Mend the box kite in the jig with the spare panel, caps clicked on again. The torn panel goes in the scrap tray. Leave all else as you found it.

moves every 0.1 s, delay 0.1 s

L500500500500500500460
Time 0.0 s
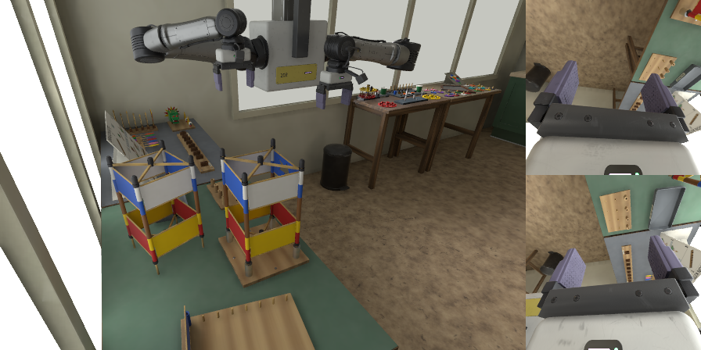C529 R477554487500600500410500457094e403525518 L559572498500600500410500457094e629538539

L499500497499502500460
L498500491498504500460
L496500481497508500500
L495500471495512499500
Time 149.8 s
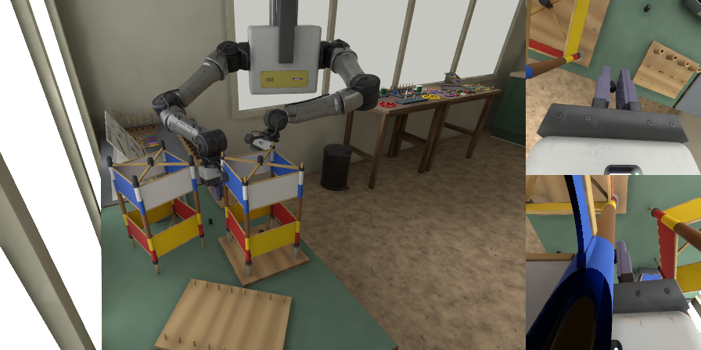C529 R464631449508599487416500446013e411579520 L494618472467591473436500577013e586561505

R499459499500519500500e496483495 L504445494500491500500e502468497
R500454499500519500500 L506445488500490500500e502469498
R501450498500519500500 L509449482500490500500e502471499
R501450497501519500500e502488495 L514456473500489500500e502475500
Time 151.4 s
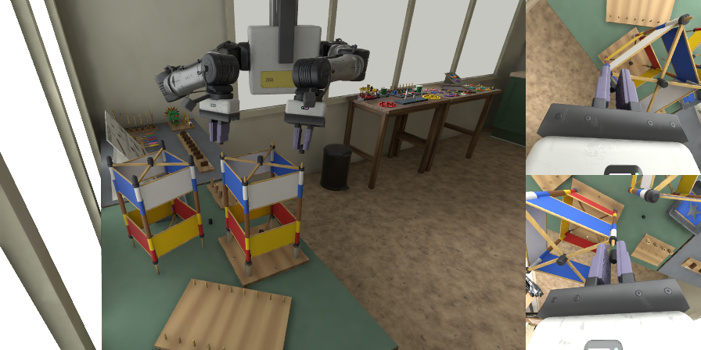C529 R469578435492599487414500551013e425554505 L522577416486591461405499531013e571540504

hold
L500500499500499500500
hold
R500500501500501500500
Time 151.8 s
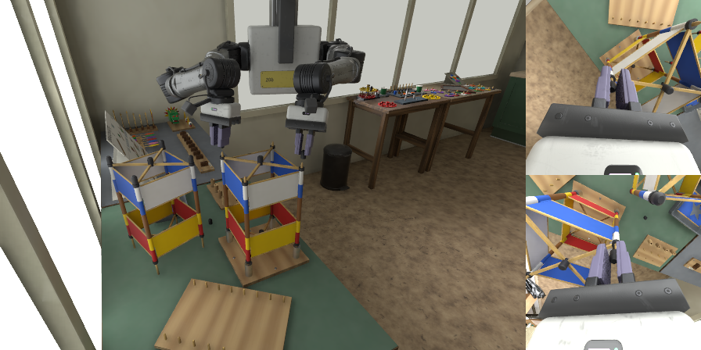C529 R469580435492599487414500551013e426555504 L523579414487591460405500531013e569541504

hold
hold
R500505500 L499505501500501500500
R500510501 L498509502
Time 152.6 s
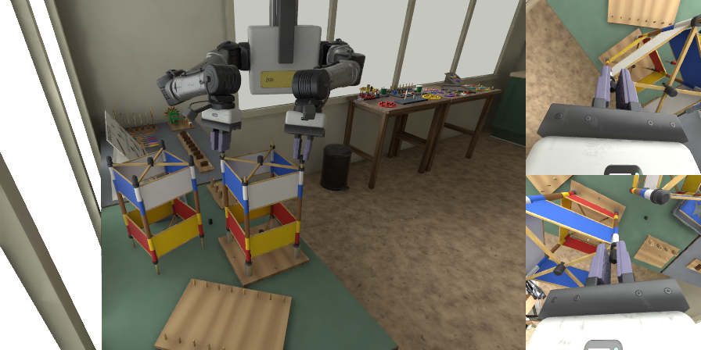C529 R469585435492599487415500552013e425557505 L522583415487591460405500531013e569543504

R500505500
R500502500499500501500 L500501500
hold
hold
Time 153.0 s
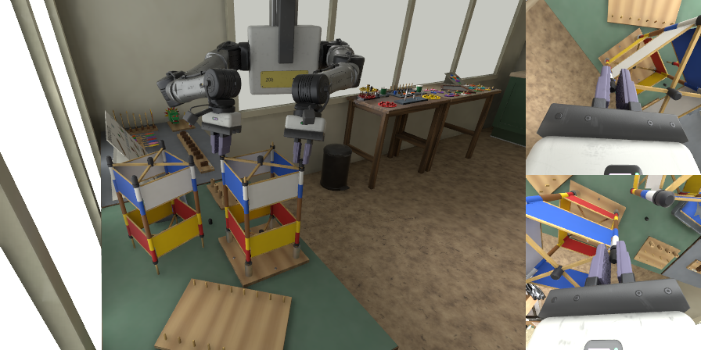C529 R469586435491599486415500552013e425558505 L522585415487591460405500531013e569544504

hold
hold
R500504500 L500504500
R499508500 L500507499
R499510501 L500510500
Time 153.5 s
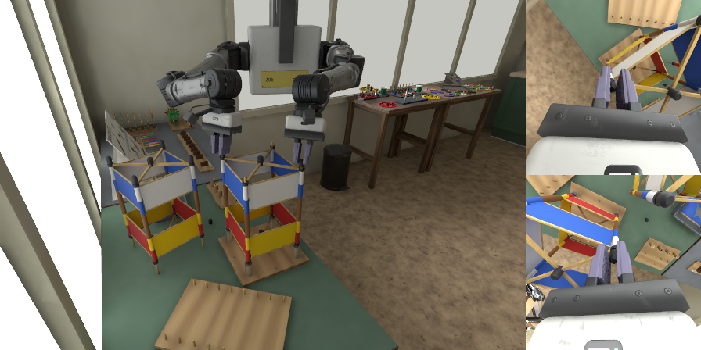C529 R469587435491599486415500552013e425558505 L522585414487591460405500531013e569544504

R499513502 L499512501
R500514503501500500500 L500514502
R500515504 L500515503
R500515504
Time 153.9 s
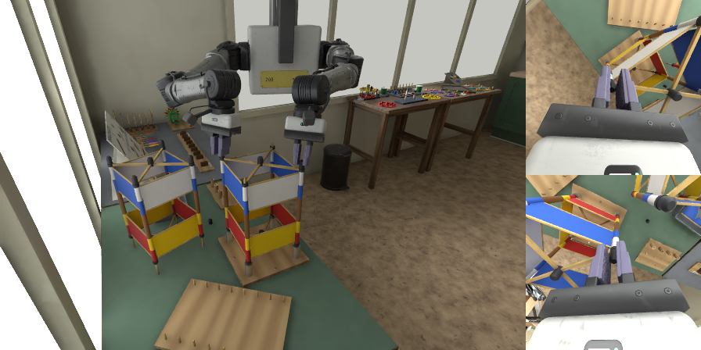C529 R469587434492599485415501552013e425559505 L522585413487591460405500531013e568545504

R500514505
R500510506 L501511505
R500506506 L501507506
R500502505 L501503506
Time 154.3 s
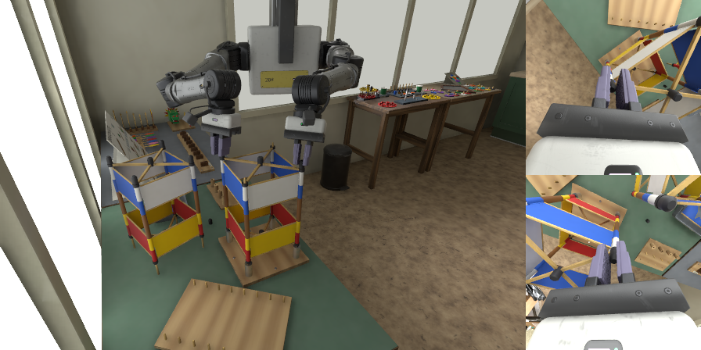C529 R469587434491599485415500552013e425559505 L522585413487591460405500531013e568545504

R500499503 L500500504
R500497502 L500498502
R500495500 L500496500
hold
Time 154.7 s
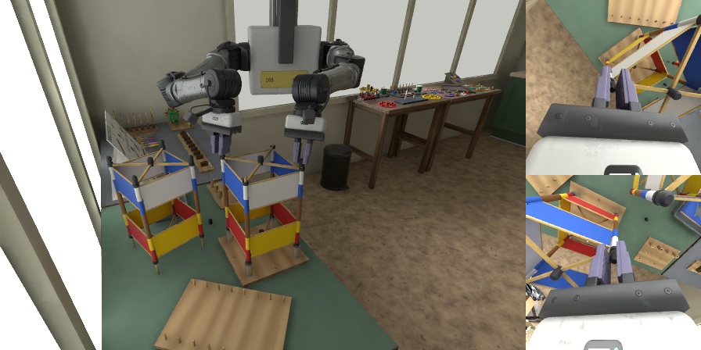C529 R469586435491599486415500552013e425559505 L522585415487591460405500531013e569545504

R500498500
hold
hold
hold
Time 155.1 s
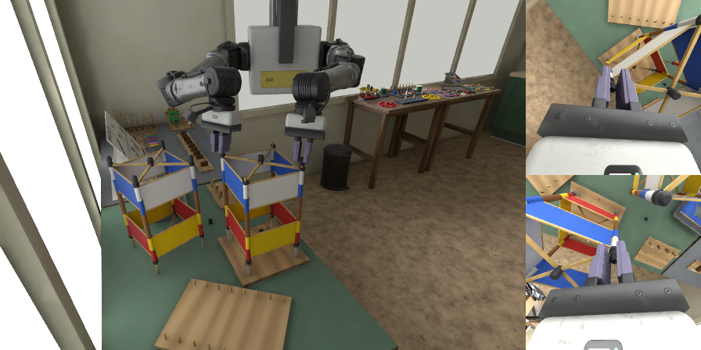C529 R469585435491599486415500552013e425558505 L522584415487591460405500531013e569544504

R500503500
R500506500500500500519
hold
hold
hold
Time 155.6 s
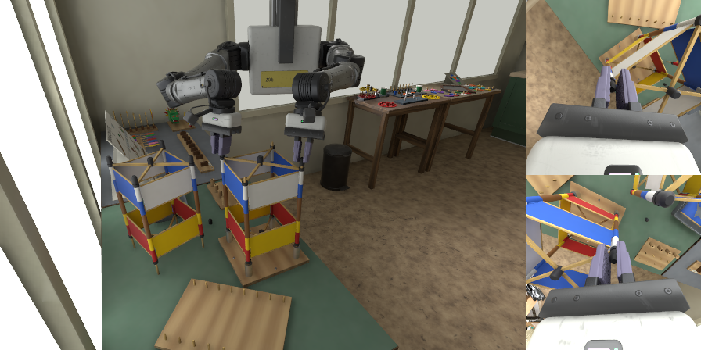C529 R469587435491599486415500552013e425559505 L522584415487591460405500531013e569544504

hold
hold
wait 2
L500495500
L500490500
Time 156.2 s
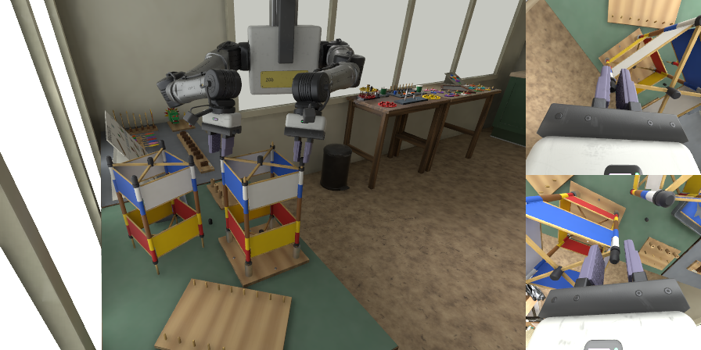C529 R469587435491599486415500552032e425559505 L522584415487591460405500531013e569544504

L500488500
L500489500
L500493500
hold
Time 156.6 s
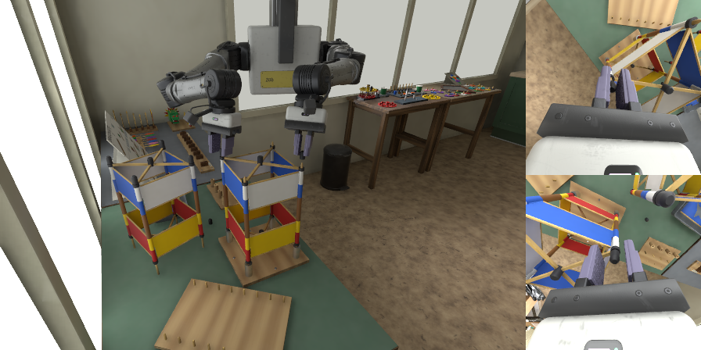C529 R469587435491599486415500552032e425559505 L522579415487591460405500531013e569542504

hold
L499505500
L499510500
L499512500
L500511500
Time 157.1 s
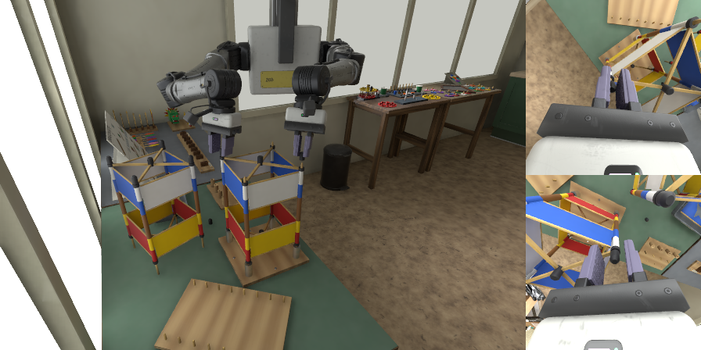C529 R469587435491599486415500552032e425559505 L522580415487591460405500531013e568542504

L500509500
L500507500e500501499
L500505500e501498500
Le500499500
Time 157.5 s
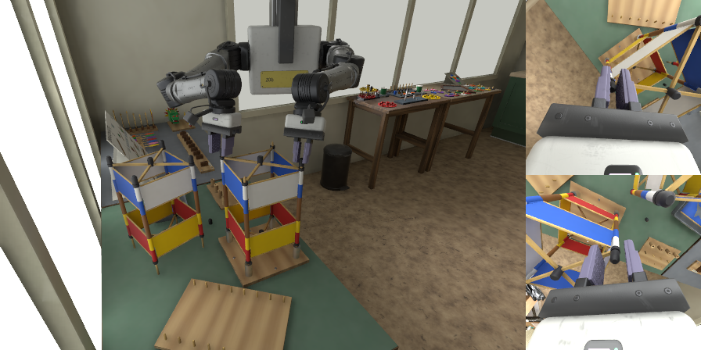C529 R469587435491599486415500552032e425559505 L522585415487591460405500531013e568544504

L500501500
hold
hold
L500504500
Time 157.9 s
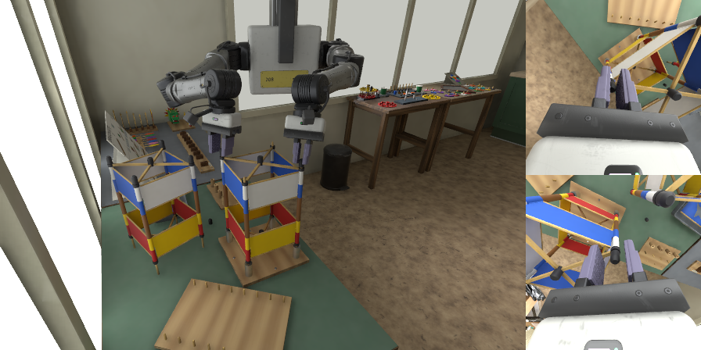C529 R469587435491599486415500552032e425559505 L522585414487591460405500531013e568544504

L500508499
L499511499
L499514500
L499515501
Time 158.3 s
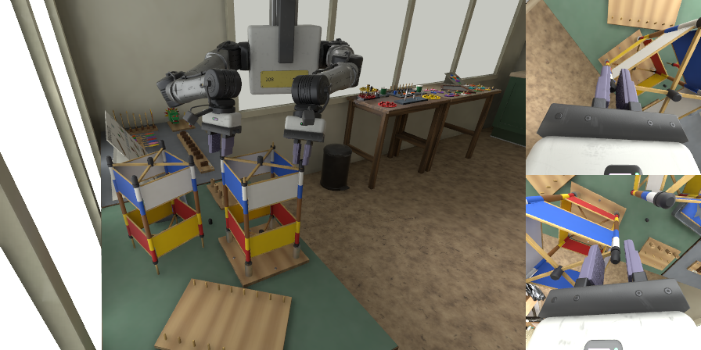C529 R469587435491599486415500552032e425559505 L522585414487591460405500531013e567544504

L500517502
hold
hold
L501510504
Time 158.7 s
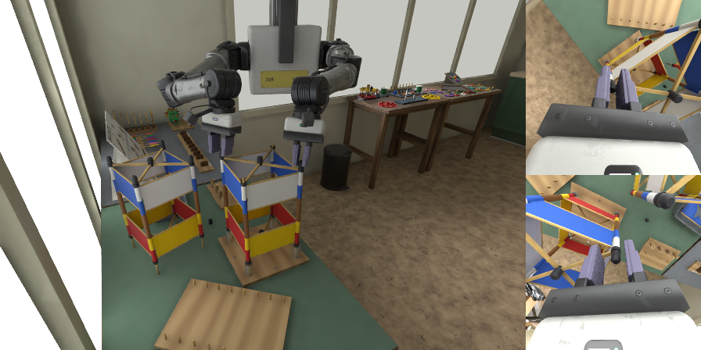C529 R469587435491599486415500552032e425559505 L522586413487591460405500531013e566545504

L501506505
L501502504
L501498503
L500496501
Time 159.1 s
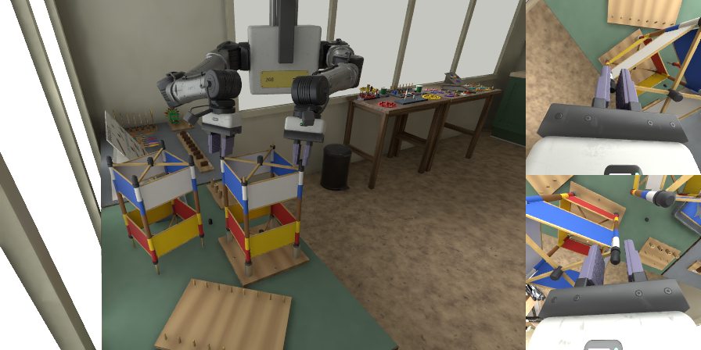C529 R469587435491599486415500552032e425559505 L522586414487591460405500531013e568544504

L500494500
hold
hold
hold
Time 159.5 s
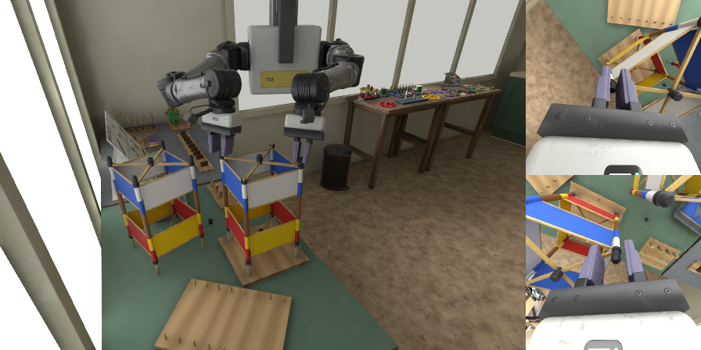C529 R469587435491599486415500552032e425559505 L522584414487591460405500531013e568544504

hold
L500503500
L500505501500500500519
L500504501
hold
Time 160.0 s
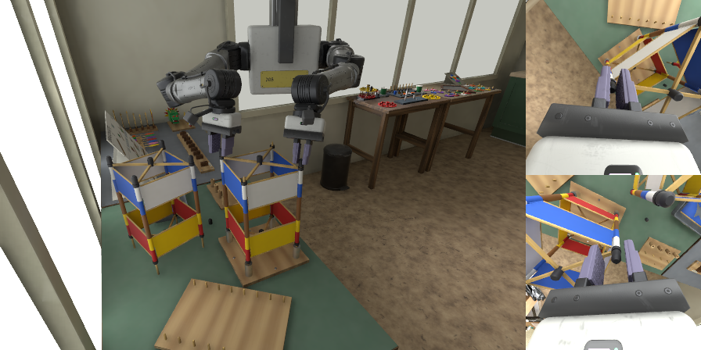C529 R469587435491599486415500552032e425559505 L522585414487591460405500531013e569544504

hold
hold
hold
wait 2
R500493500 L500493500
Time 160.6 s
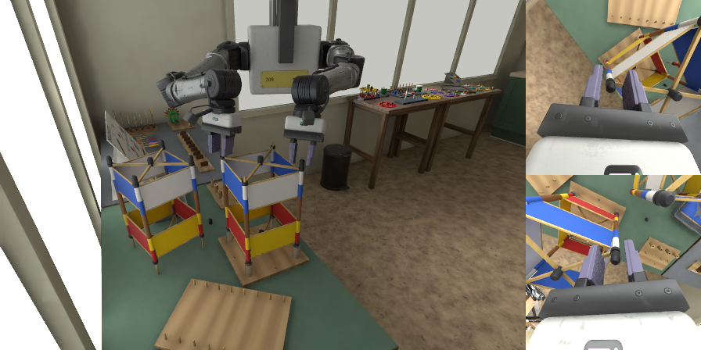C529 R469587435491599486415500552032e425559505 L522586415487591460405500531032e569544504

R499486501500499500500 L499486501
R496479505500497500500e492487502 L497480508501500499500
R491479513499495500500e483491507 L494479518502499499500
R482487524497490500500e468499517 L488487533503499499500
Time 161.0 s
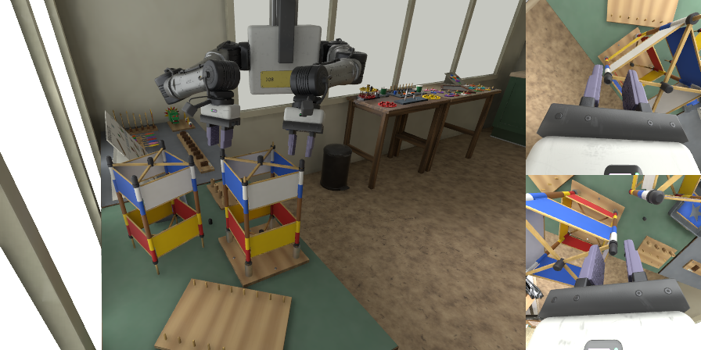C529 R468580437492599485413500549032e424556505 L521579417488591461405500531032e570542504

R476500533496484499500e457506526 L483497546504499499500e531492500
R475509534496482499500 L481502553504499499500e528493501
R479514530496482499500 L480503554504499499500e520495501
R483520524495481499500 L481502553505499499500e513497501
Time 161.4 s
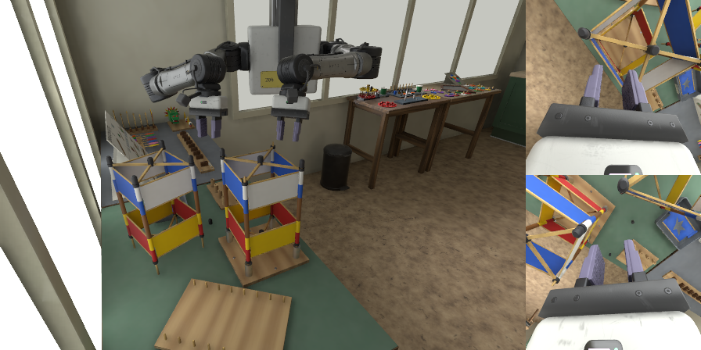C529 R459580450497597478404503529032e408557515 L514577436489593465404500529032e582538503

R485527520495481499500 L480502552505499499500e507497501
R488536517495482500500 L480502553505498499500e501498500
R491541514495482500500 L480503553505498499500e498497500
R494548510496482499500 L480505553506499499500e495499500
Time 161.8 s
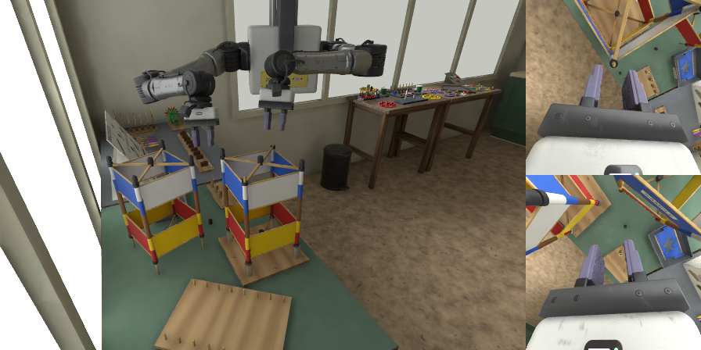C529 R453593458504595470400505501032e396562528 L506578459492595470404500527032e586536503

R496552506496482499500 L480509552506499499500e490503499
R499553503495483499500 L482520547506498499500e489509499
R500553501495483500500 L485532541507498499500
R501554500496483500500 L489543532507499499500
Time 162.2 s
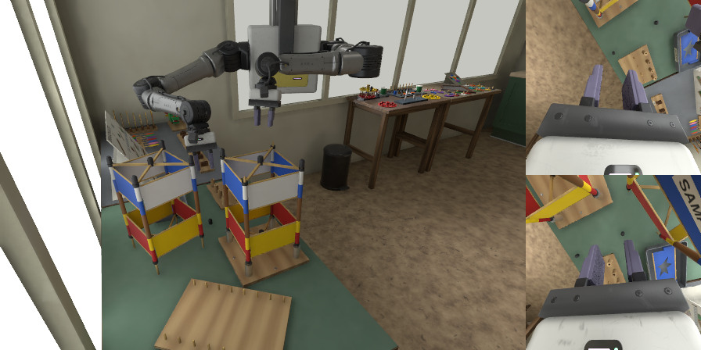C529 R452612460513593467403505478032e391568536 L499582477494597477403500525032e583537503

R501554500495483499500 L491548523506499499500
R501555500495483499500 L495553514505498499500
R501554501495482499500 L497554509504498499500e491529502
R502551500495483499500 L499555504504499499500
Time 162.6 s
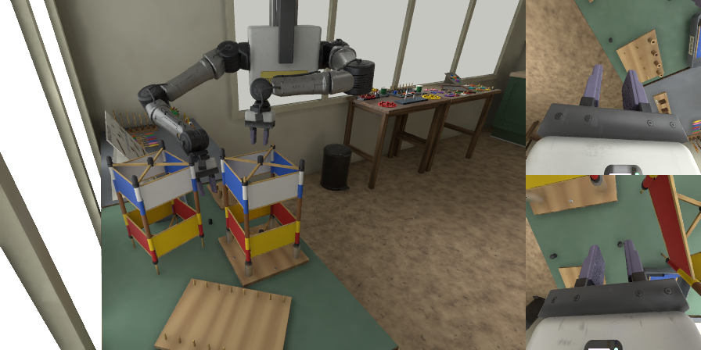C529 R452639460523591465413503450032e392577539 L496605489496599486402499522032e579550503

R501546500495485500500 L500555501504499499500
R501534500497489500500e508510497 L500555501504499499500
R500521500498493500500 L500554501504499499500
R500509499 L500554500504499499500
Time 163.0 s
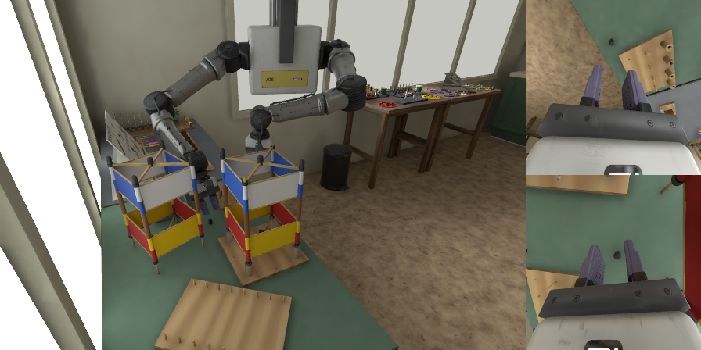C529 R453656460531589466425501434032e396584539 L495629490498600492402500521032e575563506

R500503500500499500500 L500554500504499499500e489530510
L500552502504499500500e489528511
L500547501503499500500e488526511
L500535500502499499500
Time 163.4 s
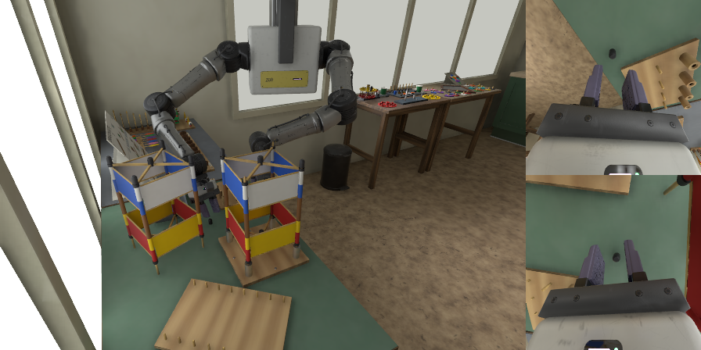C529 R453658460532588466426500433032e397585539 L496652490499600498402500519032e571577510

R500500500 L500522500
L501510500
hold
hold
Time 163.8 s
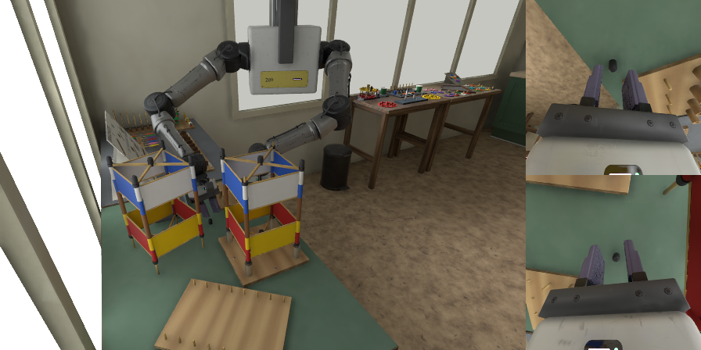C529 R453658460532588466426500433032e397585539 L496660490500600499402500518032e567583513

hold
R500505501 L499508500501499500500
R500510501 L500516500
R500515501 L500520501
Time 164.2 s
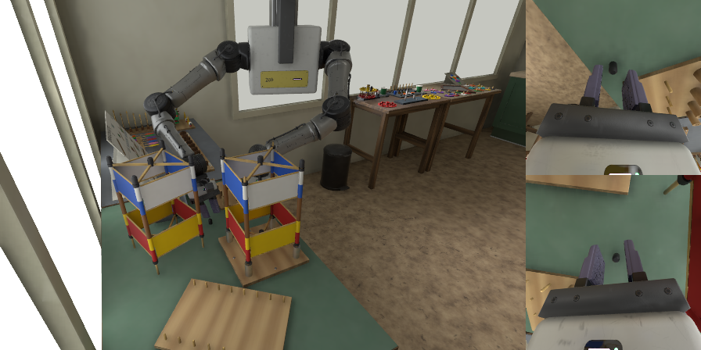C529 R453658460532588466426500433032e397585539 L496662490500600500402500518032e567584513

R499517501 L500518500500500501500
R500515501499500500500 L500511500
R500512500
L500500500
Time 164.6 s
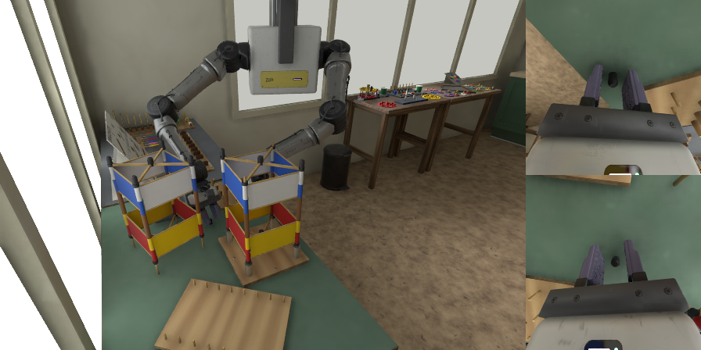C529 R453666461532588465426500433032e399588539 L496669490500600500402500517032e565588516

R500502500
hold
R500500501500500500468 L500500500500500500468
hold
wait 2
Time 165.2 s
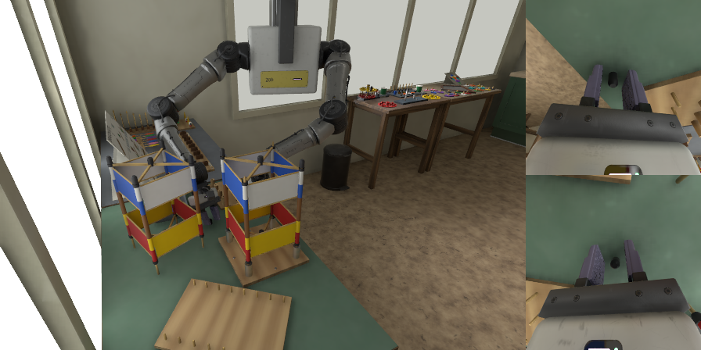C529 R453667461532588465426500433032e399589539 L496669490500600500402500517032e565588516

hold
hold
hold
hold
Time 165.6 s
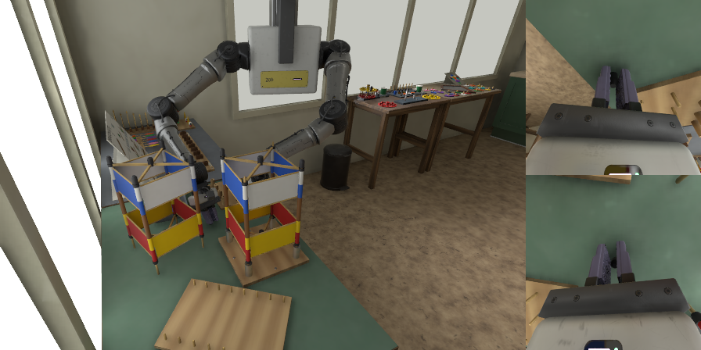C529 R453667461532588465426500433012e399589539 L496669490500600500402500517013e565588516

R500497500 L500497500
R500491500 L500491500
R500486499 L500486499
R499485499 L500485499
R500489500 L500489500e502491495
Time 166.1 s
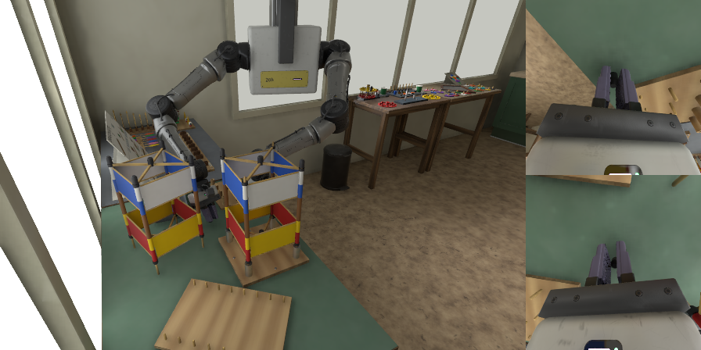C529 R453663461532588465426500433012e398588539 L496665490499600500402499518013e566586515

R500495500 L500495501
hold
hold
hold
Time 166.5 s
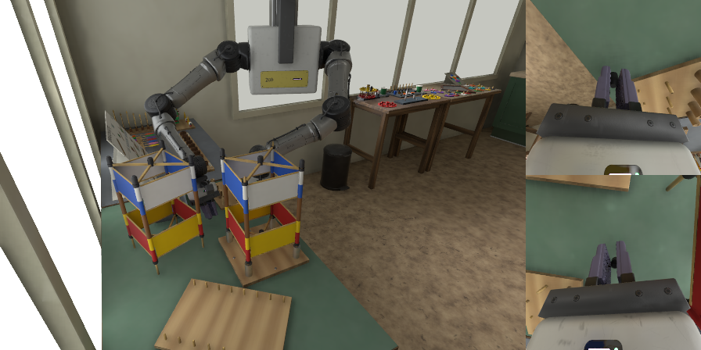C529 R453660461532588465426500433012e397586539 L496662490500600500402500517013e567584514

R500493500 L500493500500501500500
R500483500500502500500 L500483500500502500500
R500468499500504500500 L500468499500503500500
R500457499500505500500 L500456499500505500500
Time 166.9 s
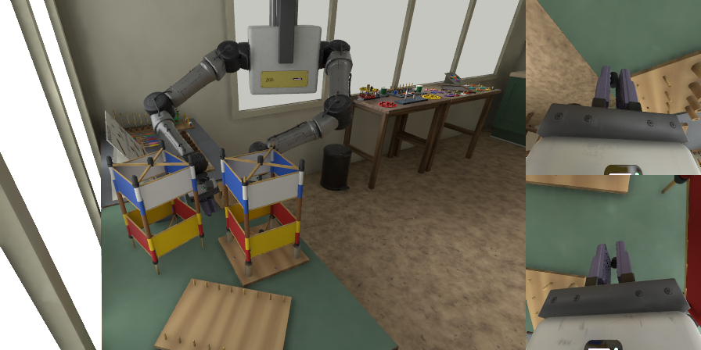C529 R453655461531588464425500434012e396585540 L496658490499600500402499519013e568582513

R499449499500506500500 L500448499500506500500e510469487
R500446499500506500500 L500445499501506500500e509467488
R500444500501506500500 L500443499501506499500e508467490
R500445500501506500500 L501444500500506499500e506467491
